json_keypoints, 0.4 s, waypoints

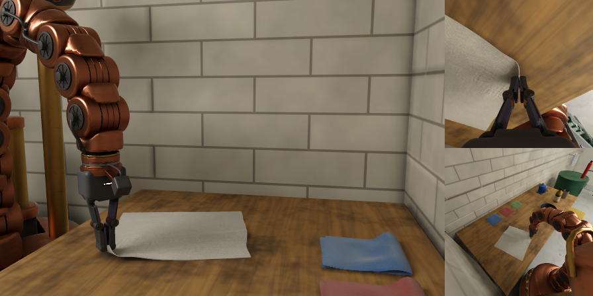R 409 177 25, -1 1 -100, 9 -100 -1, 2. Camera 1121 -24 297, -84 52 -15, 53 85 0
{"arm": {"points": [409.8, 176.2, 145.0, 407.8, 188.5, 25.1, 409.7, 166.4, 24.9]}}

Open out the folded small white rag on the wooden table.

{"arm": {"points": [417.7, 168.0, 142.2, 416.7, 178.4, 22.2, 418.5, 158.3, 22.1]}}
